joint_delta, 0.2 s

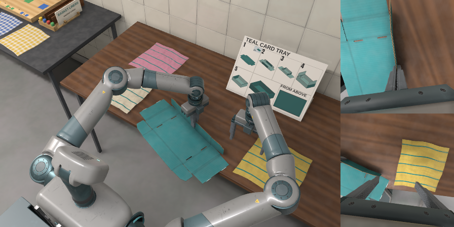R joints 111 41 -99 86 -75 96 -136, 657 -291 146, -1 0 -100, 0 -100 0, 128. L joints 108 6 -115 69 115 -77 128, 696 -6 37, 0 0 -100, 95 -31 0, 2. Torso joints 509. Base. Camera -120 -497 1257, 51 39 -77, 58 -81 -4

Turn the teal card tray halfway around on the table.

L509510485511510509583501 B500500500
